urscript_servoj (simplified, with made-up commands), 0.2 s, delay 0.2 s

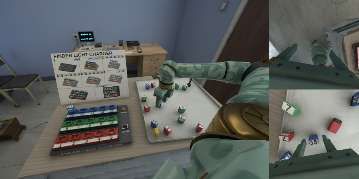R joints 96 96 -97 121 -124 96 -2, 345 -456 40, 0 0 -100, -3 -100 0, 56. L joints -10 108 37 119 153 -118 98, 379 377 232, 0 0 -100, 34 -94 0, 110. Torso joints 283. Base. Head -44 39. Camera 150 -59 470, 56 -54 -62, -69 -72 0
right: servoj([1.6756, 1.6747, -1.6980, 2.1205, -2.1712, 1.6808, -0.0304])
right: rq_move(125)
left: servoj([-0.1764, 1.8816, 0.6504, 2.0728, 2.6646, -2.0653, 1.7186])
left: rq_move(0)
set_torso([0.283])
set_base([0.000, 0.000, 0.0000])
set_head([-0.7632, 0.6737])

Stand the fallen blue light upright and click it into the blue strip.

right: servoj([1.6669, 1.6776, -1.7080, 2.1168, -2.1624, 1.6496, -0.0223])
right: rq_move(210)
